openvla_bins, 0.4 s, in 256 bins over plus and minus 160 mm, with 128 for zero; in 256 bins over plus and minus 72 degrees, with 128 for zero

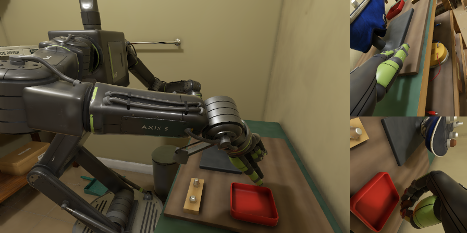R 190 143 446, 58 81 13, 16 -27 95, 8, tips 15 36 124, 24 60 125, 6 57 125, -10 43 56, -22 42 51. L 112 66 896, 6 97 23, -26 -21 94, 28, tips 56 -104 74, 26 -141 101, 4 -153 102, -18 -145 97, -40 -123 85. Base. Camera 400, -2 -92 -38

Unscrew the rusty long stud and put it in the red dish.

128 135 128 128 130 127 0 127 126 129 128 129 129 128 129 128 128 128 128 128 128 128 128 128 128 128 128 128 35 128 128 128 128 128 128 128 128 128 128 128 128 128 128 128 128 128 128
